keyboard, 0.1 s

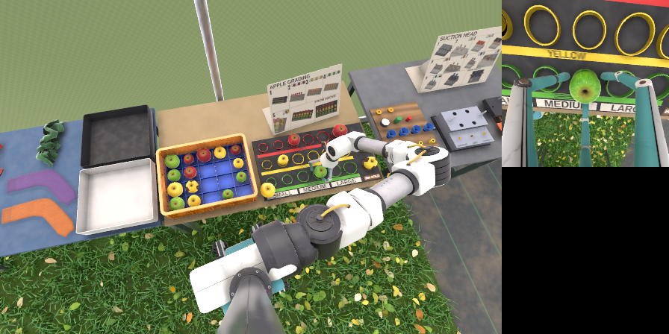R 360 1205 437, 0 100 0, 97 0 -25, 72, tips 0 -43 199, 37 21 199, -37 22 200. Base. Camera 1252, -1 93 36, 100 1 0

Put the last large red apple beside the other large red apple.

> r6 thumb 0 -1 0 index 2 1 0 middle -2 1 0
